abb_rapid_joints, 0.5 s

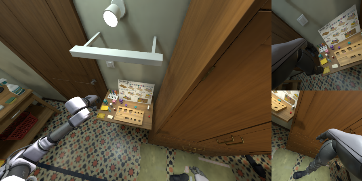R joints -41 21 129 6 -50 17, 269 -330 261, 0 0 -100, 100 0 0, 96, tips 15 -12 123, 26 105 124, 5 106 125, -16 106 122, -40 102 103. L joints -12 49 131 22 -82 49, 419 420 431, 0 0 -100, -94 -34 0, 47, tips 15 -16 124, 23 -78 125, 5 -78 125, -11 -40 66, -27 -37 60. Torso joints 717. Base. Head 22 53. Camera 229 28 1043, 56 23 -79, 38 -92 0
T_ROB_R: MoveAbsJ [-41.3,21.1,128.7,5.7,-49.7,17.2], vmax, fine, tool0;
T_ROB_R: g_MoveTo 96.0;
T_ROB_R: Set_thumb [15.0,-12.1,123.1];
T_ROB_R: Set_index [25.9,105.5,124.4];
T_ROB_R: Set_middle [5.0,106.4,125.3];
T_ROB_R: Set_ring [-16.1,106.2,121.7];
T_ROB_R: Set_little [-39.7,102.0,103.2];
T_ROB_L: MoveAbsJ [-11.7,49.4,131.3,22.2,-81.6,49.4], vmax, fine, tool0;
T_ROB_L: g_MoveTo 46.7;
T_ROB_L: Set_thumb [15.2,-16.2,124.3];
T_ROB_L: Set_index [23.3,-78.0,125.3];
T_ROB_L: Set_middle [5.0,-77.8,125.1];
T_ROB_L: Set_ring [-11.3,-39.6,66.2];
T_ROB_L: Set_little [-27.0,-37.4,59.6];
Set_torso [716.9];
Set_base [0.0,0.0,0.0];
Set_head [22.4,52.5];

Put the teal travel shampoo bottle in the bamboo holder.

T_ROB_R: MoveAbsJ [-41.2,21.2,128.7,5.5,-49.8,17.3], vmax, fine, tool0;
T_ROB_R: Set_thumb [15.0,-12.0,123.1];
T_ROB_R: Set_index [25.9,105.4,124.4];
T_ROB_R: Set_ring [-16.1,106.2,121.8];
T_ROB_L: MoveAbsJ [-11.5,49.0,131.2,22.1,-81.6,49.2], vmax, fine, tool0;
T_ROB_L: g_MoveTo 46.5;
T_ROB_L: Set_thumb [15.3,-16.1,124.3];
T_ROB_L: Set_index [23.4,-77.7,125.8];
T_ROB_L: Set_middle [5.0,-77.1,125.3];
T_ROB_L: Set_ring [-11.4,-39.5,66.2];
T_ROB_L: Set_little [-27.0,-37.4,59.0];
Set_base [-22.0,142.1,-15.6];
